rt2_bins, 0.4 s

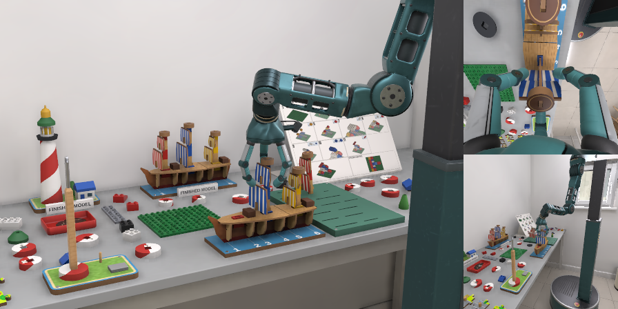R 264 299 914, -1 1 -100, -95 30 2, 48, tips 0 -32 153, 28 16 152, -28 16 153. Base. Camera -1066 794 1342, 92 -29 -25, -29 -96 1

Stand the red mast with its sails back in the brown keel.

0 129 128 159 128 128 128 173 128 128 128 128 128 128 128 128 128 128 128 128
